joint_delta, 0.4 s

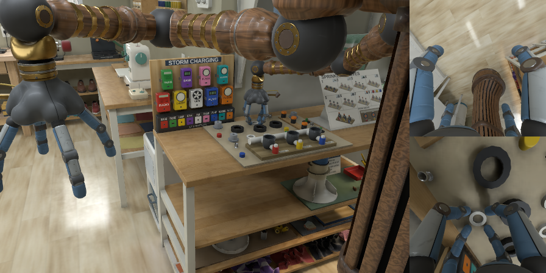R joints 52 65 -87 66 66 -82 -77, 770 -476 30, 0 0 -100, -3 100 0, 51, tips 0 -36 179, 35 0 179, 0 35 179, -35 0 179. L joints -5 88 83 123 -92 -97 61, 376 624 326, -1 0 -100, 100 -1 -1, 195, tips 0 110 179, 110 0 179, 0 -110 179, -110 0 179. Torso joints 376. Camera -231 768 639, 68 -60 -41, -66 -75 0

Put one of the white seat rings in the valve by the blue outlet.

R497502489493506512500488t500509500i492500500m500492500r508500500 L499508502498494507502500 T498
